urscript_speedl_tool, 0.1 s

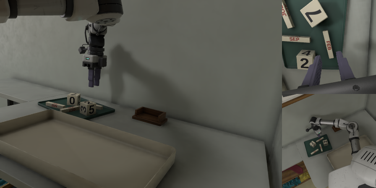R -181 190 913, 0 100 -1, 37 1 93, 31. Base. Camera 299, 2 23 97, 100 -10 0

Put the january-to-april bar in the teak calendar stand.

speedl(in_tool([0.011, -0.005, 0.062, 0.01, 0.00, 0.10]), a=5)
rq_move(183)
set_base([0.000, 0.000, 0.00])
